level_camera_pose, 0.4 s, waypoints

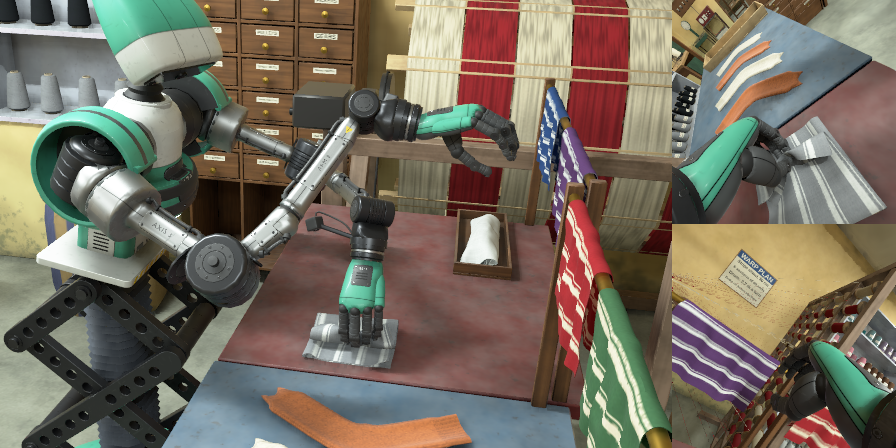R 264 340 1095, 70 70 -13, 69 -71 -14, 32, tips 15 24 124, 21 70 125, 4 70 125, -13 71 122, -27 73 110. L 49 679 1116, 2 99 13, 18 -13 97, 1, tips 16 -43 122, 21 -58 124, 4 -59 125, -13 -55 122, -28 -57 109. Base. Camera 1513, 1 39 92, 100 -3 0
R566585524570570487569429486032t500500500i500500500m500500500r500500500l500500500 L512670529502599513518487597001t500500500i500500500m500500500r500500500l500500500 B500500500

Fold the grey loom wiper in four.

Rr500499500 L512671528501600506518494598000t501494498i500505498m500502499l501500500
